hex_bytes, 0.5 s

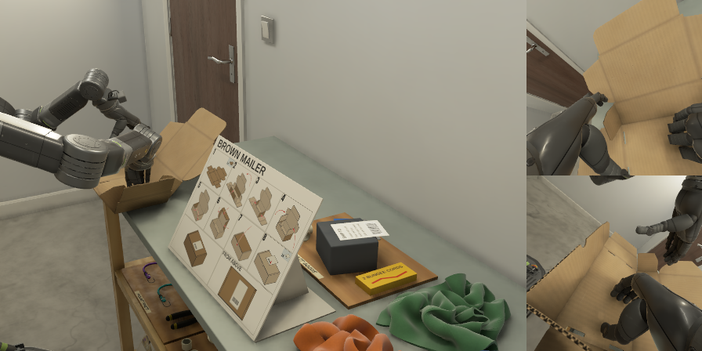R -369 734 1591, 0 100 1, -41 -1 91, 50, tips 15 14 124, 21 79 126, 4 80 126, -12 80 121, -27 82 110. L -410 650 1739, -4 98 -17, -66 -16 -74, 96, tips 16 36 107, 21 -129 108, 4 -129 109, -13 -130 105, -30 -124 85. Base. Camera 1571, 0 39 92, 100 1 0

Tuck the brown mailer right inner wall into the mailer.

7FE7FC801800800800A2F80C8028037FD8087F28008008008008008008008008008858148317C184A6BB000800800800800800800800800800800800800800800800800800800
